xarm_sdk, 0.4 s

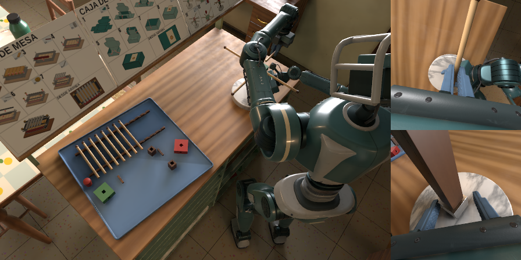R 497 118 860, 3 85 -52, 100 -4 0, 67. L 584 26 1016, 0 0 -100, -73 -68 0, 9. Base. Camera -382 544 1916, 53 -10 -84, -11 -99 4
right.set_servo_cartesian([497.4, 118.2, 859.7, 179.9, -58.5, 88.0])
right.set_gripper_position(514)
left.set_servo_cartesian([584.4, 26.2, 1015.7, -179.9, -0.1, -46.9])
left.set_gripper_position(67)
base.move(0.0, 0.0, 0.0)

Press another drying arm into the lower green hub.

right.set_servo_cartesian([495.1, 114.9, 833.3, 179.8, -55.2, 88.3])
left.set_servo_cartesian([567.4, 39.1, 1010.1, -180.0, 0.0, -47.5])
left.set_gripper_position(0)
base.move(0.2, 0.1, 0.0)
